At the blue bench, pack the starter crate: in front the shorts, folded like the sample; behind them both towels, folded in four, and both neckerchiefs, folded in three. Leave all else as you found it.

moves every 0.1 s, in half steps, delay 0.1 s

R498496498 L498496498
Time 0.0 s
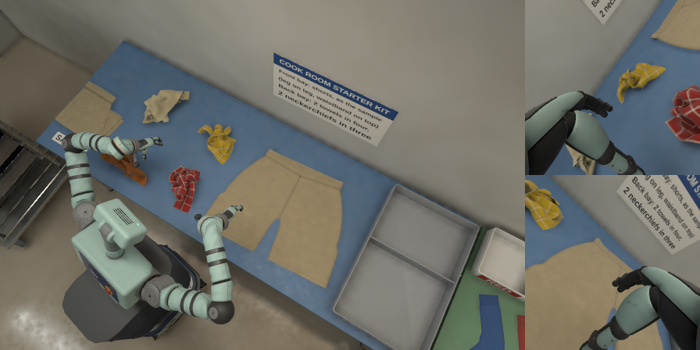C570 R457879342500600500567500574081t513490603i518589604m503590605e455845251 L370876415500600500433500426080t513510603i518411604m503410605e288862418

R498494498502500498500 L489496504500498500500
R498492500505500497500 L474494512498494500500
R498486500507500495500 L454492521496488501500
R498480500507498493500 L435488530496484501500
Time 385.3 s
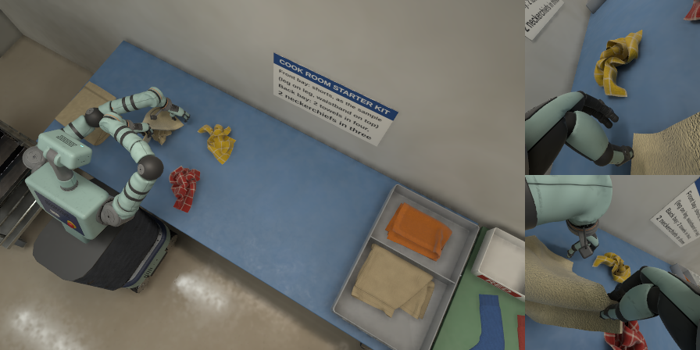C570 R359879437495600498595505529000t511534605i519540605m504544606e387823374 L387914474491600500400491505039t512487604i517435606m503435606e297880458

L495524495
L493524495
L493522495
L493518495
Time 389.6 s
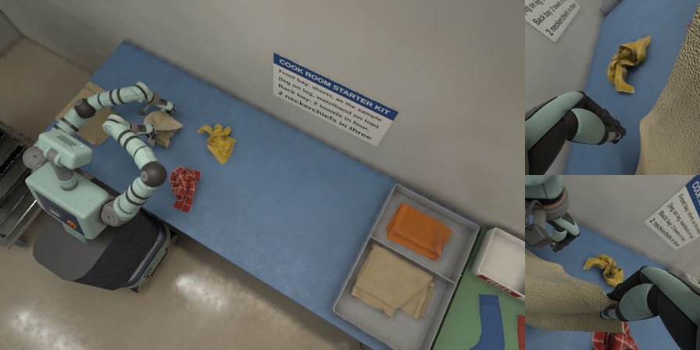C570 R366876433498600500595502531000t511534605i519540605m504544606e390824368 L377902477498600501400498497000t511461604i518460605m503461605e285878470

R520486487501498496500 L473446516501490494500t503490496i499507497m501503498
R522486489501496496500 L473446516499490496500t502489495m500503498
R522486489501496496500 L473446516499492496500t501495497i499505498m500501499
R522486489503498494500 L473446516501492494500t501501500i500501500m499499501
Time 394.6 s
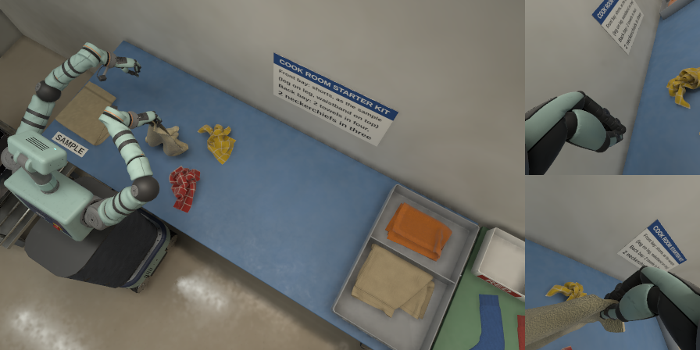C570 R383836428510599505589489544000t511534605i519540605m504544606e391803348 L357835487511599505406511467000t511463603i519458605m503458605e268832464

R498456500e490454498 L496458497e510460477
R498456500e490456500 L498456500e512458478
R498458500e492458501 L498460500m500501499e512458478
R498460500e492458501 L498460500500500500500e512460478
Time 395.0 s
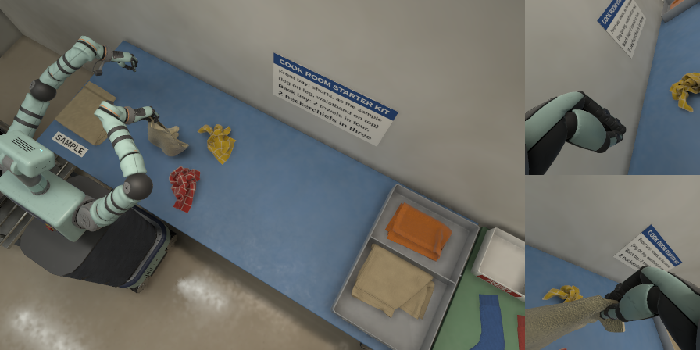C570 R383827428510599505589489544000t511534605i519540605m504544606e389792347 L357826487510599505406511467000t511463603i519459605m503458606e269823459

R498460500e492458501 L498460500e512460478
R498458500e492458501 L498462500e512460478
R498458500e492458501 L496460499500500500500e512458478
R498460500500500500500e492458501 L496460499e514458476
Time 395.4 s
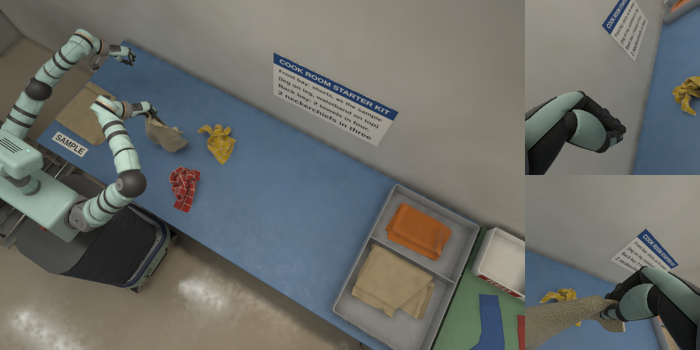C570 R383817428510599505589489544000t511534605i519540605m504544606e387780345 L357817487510599504406511467000t511463603i519459605m503458605e272811453

R498460500e493460503 L498462500e516458474
R498462502e493460503 L498464500e514460476
R500470500e495464503 L498472500500500500500e511466481
R498482500e499476504 L498484500e510480485
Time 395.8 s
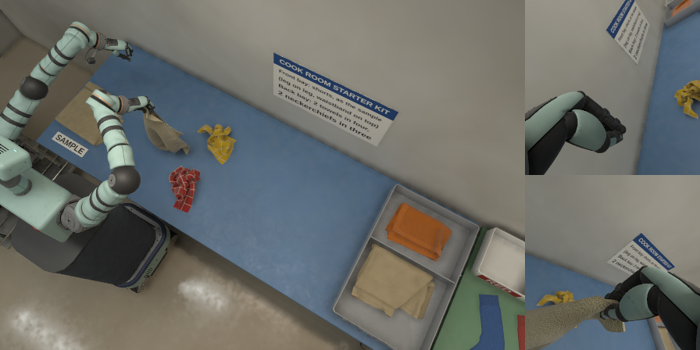C570 R383810428510599505589489544000t511534605i519540605m504544606e385771345 L357810488510599504406511468000t511463603i519459605m503458605e274803449

R498492502 Le509494493
L496500499
R498496500 L496498499
R496494497500500500500
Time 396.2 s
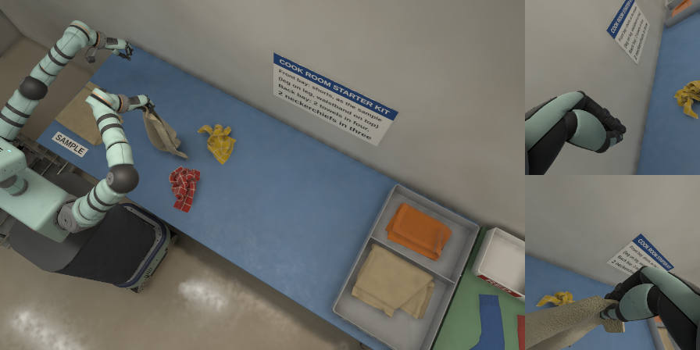C570 R384810429510599505589489544000t511534605i519540605m504544606e385770346 L357810488510599504406511467000t511463603i519459605m503458605e274803448

hold
hold
hold
hold
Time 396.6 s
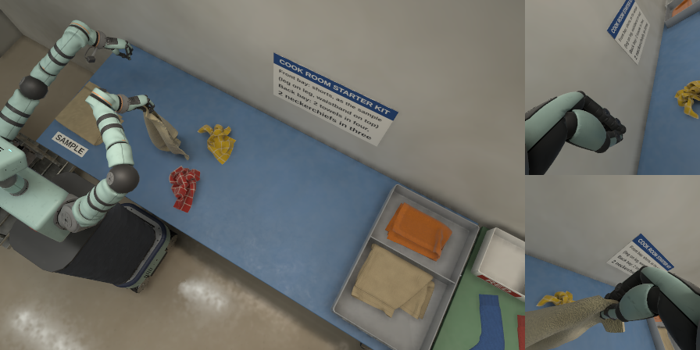C570 R383810428509599505589489544000t511534605i519540605m504544606e385770345 L357810488510599504406511467000t511463603i519459605m503458605e274803448

R498494500
hold
hold
hold
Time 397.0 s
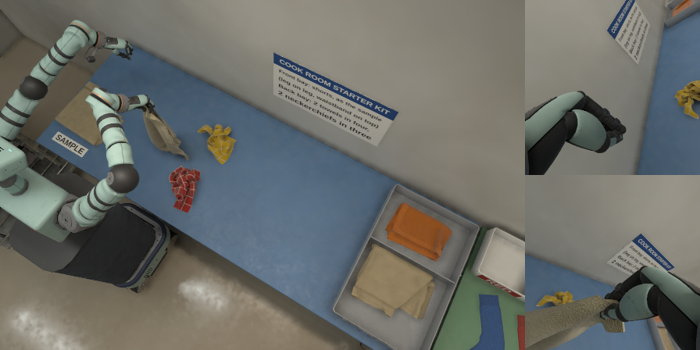C570 R384810429509599505589489544000t511534605i519540605m504544606e385770346 L357810488510599504406511467000t511463603i519459605m503458605e274802448

hold
hold
hold
hold
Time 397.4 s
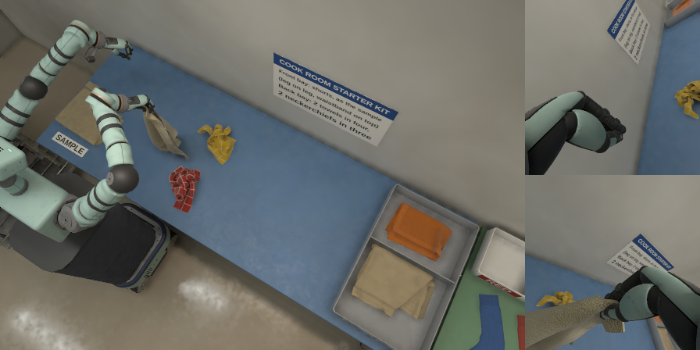C570 R383810429509599505589489544000t511534605i519540605m504544606e385770345 L357810488510599504406511467000t511463603i519459605m503458605e274802448

hold
hold
hold
hold
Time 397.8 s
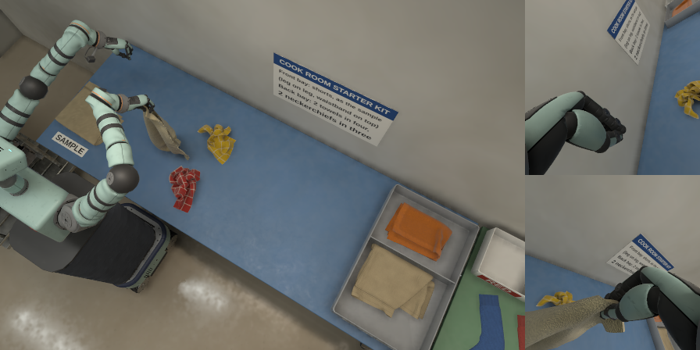C570 R383810429509599505589489544000t511534605i519540605m504544606e385770345 L357810488510599504406511467000t511463603i519459605m503458605e274802448

hold
hold
hold
hold
hold
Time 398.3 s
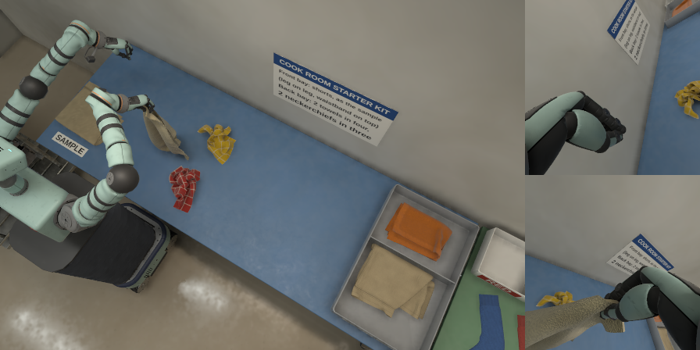C570 R383809429509599505589489544000t511534605i519540605m504544606e385770345 L357810488510599504406511467000t511463603i519459605m503458605e274802448

hold
hold
hold
hold
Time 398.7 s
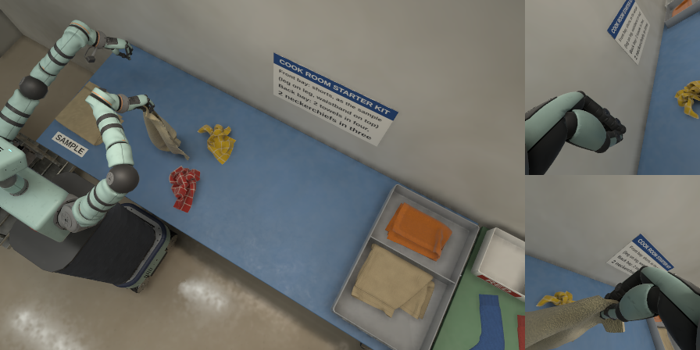C570 R383809429509599505589489544000t511534605i519540605m504544606e385770345 L357810488510599504406511467000t511463603i519459605m503458605e274802448

hold
hold
hold
hold
hold
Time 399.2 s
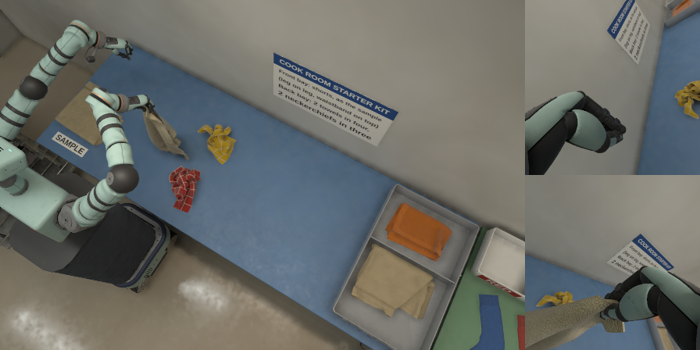C570 R383809429509599505589489544000t511534605i519540605m504544606e385770345 L357810488510599504406511467000t511463603i519459605m503458605e274802448

hold
hold
R494484501500494500500 L483504495498500502500t500498500
R491470505500488500500 L467512493t500506501i500495501m499494501
R489454508500480500500 L449520490499500504500t500521503i500481503m499482502
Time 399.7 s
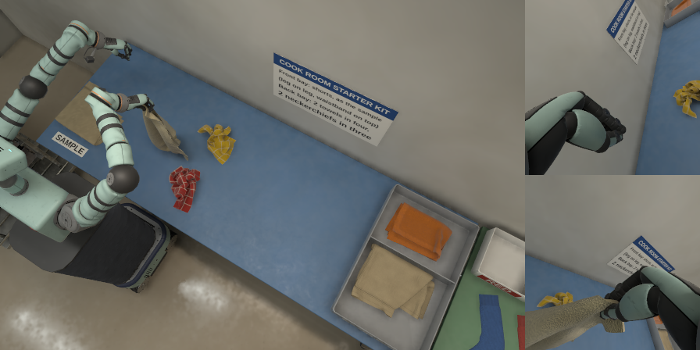C570 R383808429509599505588490547000t511534605i519540605m504544606e385770345 L355811487509600503406510467000t511463603i519458605m503458605e273803450

R486444512500476500500 L437526490497500506500t500532501i502468501m500470501
R486442512502474500500 L435528488497500508500t501528500i500473500m501479499
R486446510502474500500 L439526488497500508500i499482498m501485498
R491452507502474500500 L447524490497500508500i498492498m501493499
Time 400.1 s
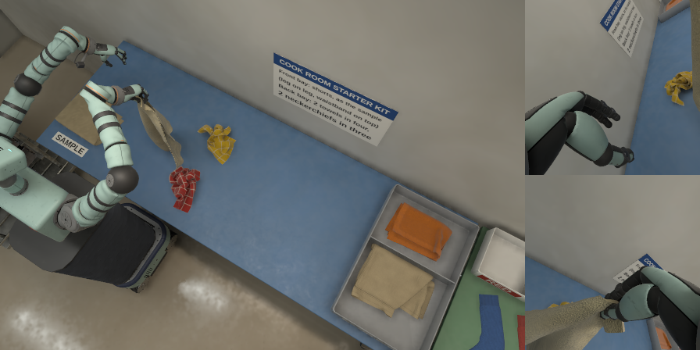C570 R381796432508599507578490562000t511534605i519540605m504544606e385770345 L343817485505600502406506467047t511491604i520431607m503432606e261812458

R493460505502474502500 L455522489497500508500
R493468503500474500500 L463518490497502508500t501501500
R496474501500474498500 L469514493497504506500
R496478501501474496500 L473512494497506504500t501499500i500500499
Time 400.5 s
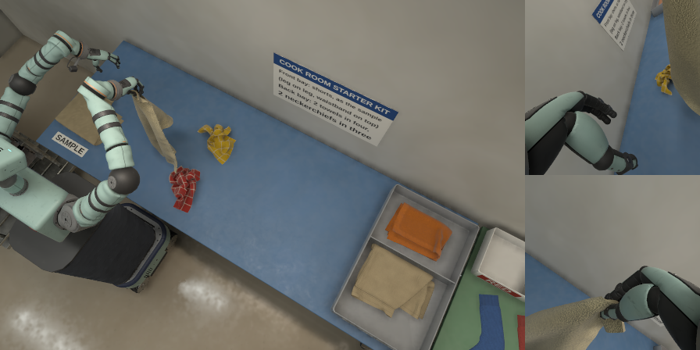C570 R379789433506599508564490576000t510534605i519540605m504544606e386771345 L334822484500600501405501468057t512496604i518426606m503426606e252817462

R494480501501474496500 L477510492497508504500
R492480499501474496500 L477510494499508504500
R494482499501474494500 L479510495500508502500
R494482499501474494500 L481508495500508502500
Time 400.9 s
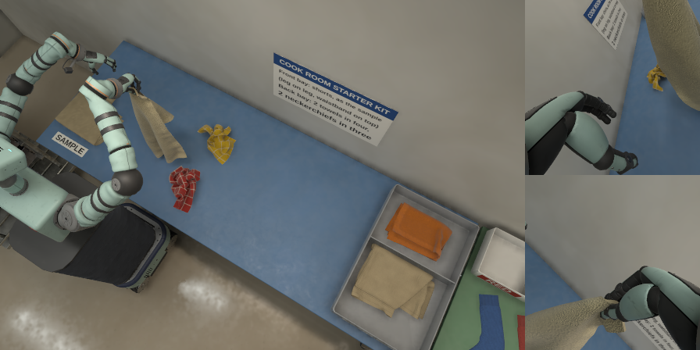C570 R379785434507599510548488587000t510534605i519540605m504544606e388772344 L329825483498600500404498473056t513495604i518426605m503426606e247819463

R496482499501474496500 L481508495499508504500
R496484499501474496500 L483506495499508504500
R494486499501474494500 L485506496500508502500
R494488497501474494500 L485506494498508502500
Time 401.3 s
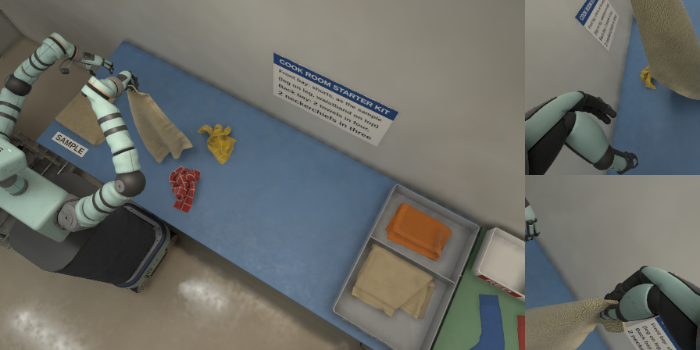C570 R378782434509599512529486595000t510534605i519540605m504544606e389774344 L325827482496600500402496479056t513495604i518426605m503426606e244821464

R496488497501474496500 L485506496499508504500
R496488497501474496500 L486506496499508504500
R496490499501474496500 L489506494500508502500
R496490499501474496500 L489506494500506502500
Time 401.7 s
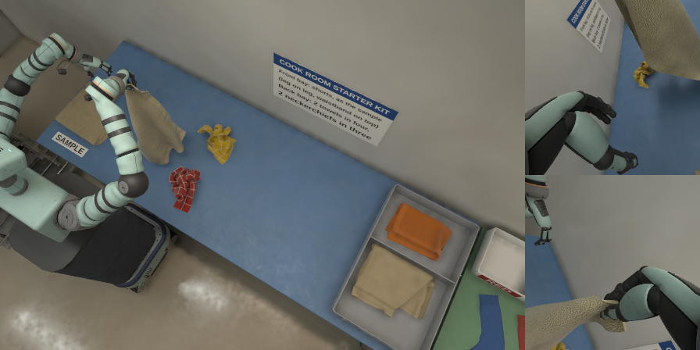C570 R378780434510598514509485598000t510534605i519540605m504544606e391777344 L322829481494600499401494485056t513495604i518426605m503426606e242822464

R496492497501474496500 L489506494500506502500
R496494497501474494500 L491504495500508502500
R496494497501474494500 L493504495499508504500
R496494497499474494500 L493504495499508504500
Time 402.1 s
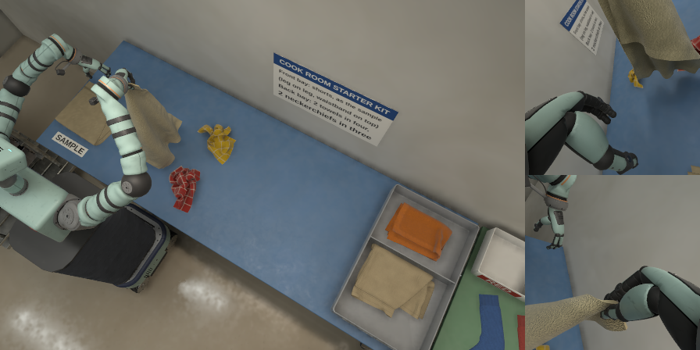C570 R377779435511598517488484598000t510534605i519539605m504544606e392779345 L320831480492600500401492491056t513495604i518426605m503426606e241823465

R498498498499474494500 L493504493500508502500
R496498497499476494500 L495506493500506502500
R496496497497476493500 L495506493500506502500
R498496498497474493500 L493504493500506502500
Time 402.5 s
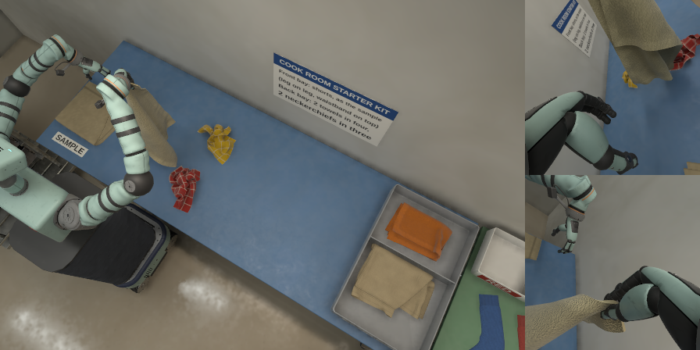C570 R377779435512598518467487593000t510534605i519539604m504544606e393781348 L320833479490599500401490497056t513495604i518426605m503426606e240824465

R496496497499474494500 L493504493500506502500
R496498497499476494500 L495504493500506502500
R498498498499476494500e496500512 L495504493500506502500
R498496498499474494500 L495504493500508502500
